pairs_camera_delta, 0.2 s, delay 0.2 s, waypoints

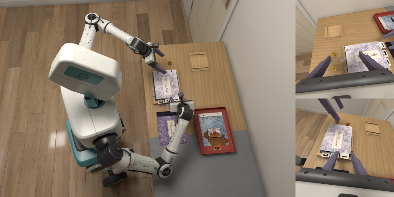R 175 0 1450, -7 -30 95, 100 -8 5, 54. L 96 -219 1506, 60 29 75, 9 90 -42, 116. Base. Camera 2193, 1 -42 -91

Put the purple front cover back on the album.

R: position x=+1 y=+73 z=-51 rotation rx=-0.5 ry=+0.1 rz=+0.1 | L: position x=+8 y=+95 z=-32 rotation rx=+0.1 ry=+0.1 rz=+0.3 | base forward=+0 left=+0 turn_left=+0.0
